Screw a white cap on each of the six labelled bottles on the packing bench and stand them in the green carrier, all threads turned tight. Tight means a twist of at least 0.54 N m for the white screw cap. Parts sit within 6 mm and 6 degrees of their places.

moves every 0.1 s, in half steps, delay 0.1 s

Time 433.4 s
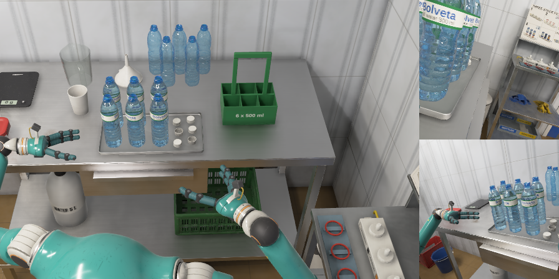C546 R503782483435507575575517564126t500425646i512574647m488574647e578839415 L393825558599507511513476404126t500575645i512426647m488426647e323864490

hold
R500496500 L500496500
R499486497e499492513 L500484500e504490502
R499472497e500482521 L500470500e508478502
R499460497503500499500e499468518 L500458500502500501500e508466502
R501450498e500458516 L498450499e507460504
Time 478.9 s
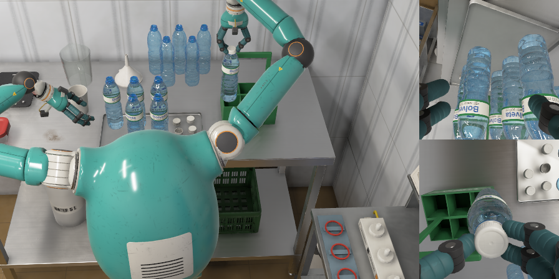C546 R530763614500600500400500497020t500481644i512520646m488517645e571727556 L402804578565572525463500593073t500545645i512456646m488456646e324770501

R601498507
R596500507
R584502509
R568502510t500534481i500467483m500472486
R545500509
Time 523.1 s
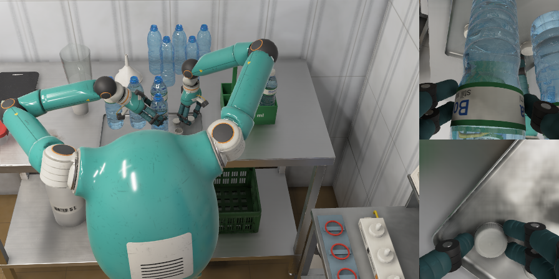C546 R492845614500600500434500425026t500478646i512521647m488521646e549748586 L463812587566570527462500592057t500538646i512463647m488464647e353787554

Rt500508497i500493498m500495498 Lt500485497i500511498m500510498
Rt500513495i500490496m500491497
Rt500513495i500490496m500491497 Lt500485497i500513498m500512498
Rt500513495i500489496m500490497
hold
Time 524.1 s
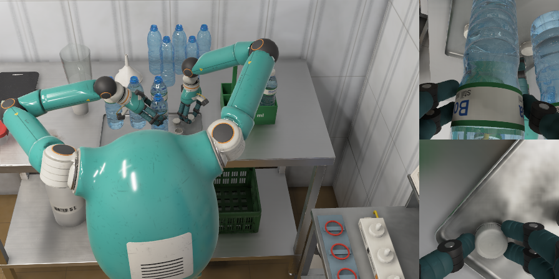C546 R492842614500600500435499424023t500480645i512519646m488520646e550747586 L463813587566570527462500592052t500535645i512465646m488466646e353787554

R500430500501428498500
R501426498501408498500
R500426500500400500500
R500428500500396500500e513482484
R500428500500394500500e510482485
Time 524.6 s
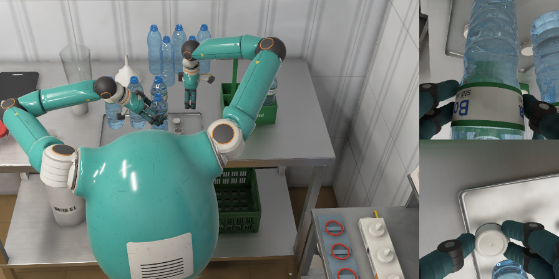C546 R492823614500600500504500400023t500480645i512519646m488520646e555742581 L463813587566570527462500592052t500535645i512465646m488466646e353787554

R498426499500394500500e509486487
R500426500502396501500e508490489
R500430500501396498500e505490491
R501430498501394498500e498490495
R497432496500394500500e498490495
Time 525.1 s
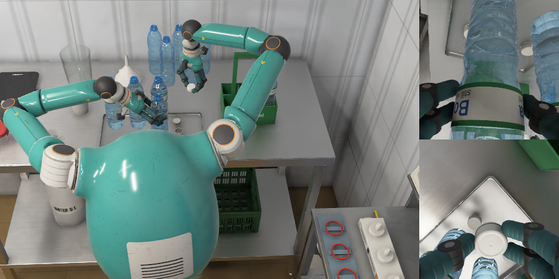C546 R492803614500600500586500449023t500480645i512519646m488520646e557739578 L463813587566570527462500592052t500535645i512465646m488466646e353787554

R494436494500396500500e499494497
R491442491500396500500e494492499
R489446487500394500500e494492499
R484448484502394501500e488490500
R481460480501396498500 L500500500
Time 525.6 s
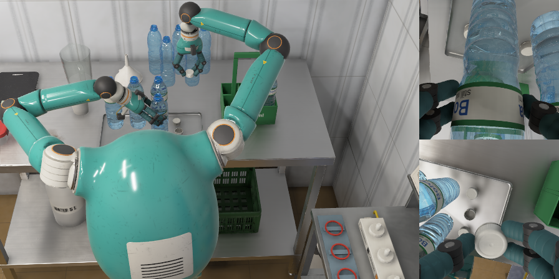C546 R490786612499600500590501544023t500480645i512519646m488520646e556736577 L463813587566570527462500592052t500535645i512465646m488466646e353786554

R479462477500396500500
R474470472500396500500
R469474469500396500500e480494507
R466480466500394500500
R464484462500394500500
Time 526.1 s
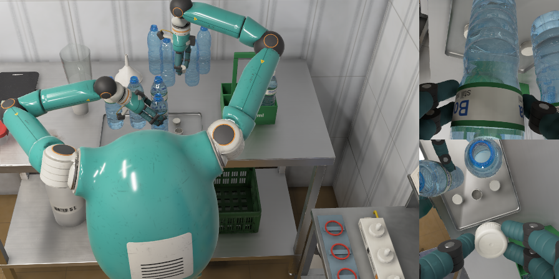C546 R483778605500600500513500599023t500480645i512519646m488520646e552735579 L463813587566570527462500592052t500535645i512465646m488466646e353787554

R461490458500396500500
R456496455500396500500e469502515
R452500451500396500500e465500515
R452504451500402500500
R456506455499410502500
